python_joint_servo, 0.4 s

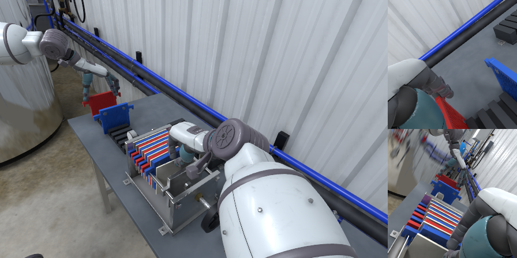R joints 125 65 -86 121 124 -46 -40, 606 -107 174, 2 31 -95, 11 94 31, 0, tips 22 47 153, 24 72 155, 9 56 79. L joints 130 94 -91 126 74 -59 30, 611 449 131, 2 0 -100, -99 13 -2, 111, tips 22 7 154, 30 -120 156, 6 -130 154. Torso joints 283. Base. Camera 323 -443 605, 57 57 -59, 74 -66 9
right.servo_j([2.185, 1.138, -1.509, 2.109, 2.166, -0.806, -0.704])
right.gripper.move(0.000)
right.move_thumb(0.022, 0.047, 0.153)
right.move_index(0.024, 0.072, 0.155)
right.move_middle(0.009, 0.056, 0.079)
left.servo_j([2.274, 1.634, -1.592, 2.199, 1.286, -1.023, 0.521])
left.gripper.move(0.111)
left.move_thumb(0.022, 0.007, 0.154)
left.move_index(0.030, -0.120, 0.156)
left.move_middle(0.006, -0.130, 0.154)
torso.move(0.283)
base.move(0.000, 0.000, 0.000)

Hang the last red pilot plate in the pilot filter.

right.servo_j([2.071, 1.111, -1.419, 2.075, 2.342, -0.784, -0.938])
right.gripper.move(0.002)
right.move_thumb(0.022, 0.042, 0.153)
right.move_index(0.024, 0.075, 0.155)
right.move_middle(0.009, 0.054, 0.088)
left.servo_j([2.310, 1.621, -1.499, 2.188, 1.372, -1.125, 0.493])
left.gripper.move(0.093)
left.move_thumb(0.021, -0.002, 0.155)
left.move_middle(0.006, -0.120, 0.155)
